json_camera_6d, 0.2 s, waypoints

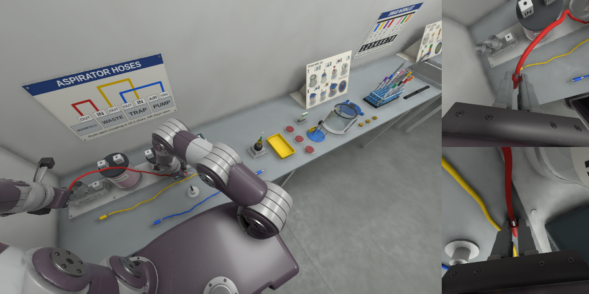R -204 146 928, 16 42 90, -24 -86 44, 15. L -504 160 557, -26 25 93, 95 26 20, 15. Base. Camera 868, 0 -57 -82
{"right": {"position": [-0.204, 0.146, 0.928], "rotation": [-0.958, 0.286, 0.036, -0.241, -0.864, 0.443], "gripper": 0.015}, "left": {"position": [-0.504, 0.160, 0.557], "rotation": [0.189, -0.933, 0.306, 0.946, 0.256, 0.199], "gripper": 0.015}, "base": [0.000, 0.000, 0.000]}

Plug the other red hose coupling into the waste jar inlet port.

{"right": {"position": [-0.203, 0.145, 0.928], "rotation": [-0.958, 0.285, 0.035, -0.241, -0.864, 0.441], "gripper": 0.000}, "left": {"position": [-0.504, 0.159, 0.556], "rotation": [0.188, -0.936, 0.297, 0.946, 0.254, 0.202], "gripper": 0.000}, "base": [0.000, 0.000, 0.000]}
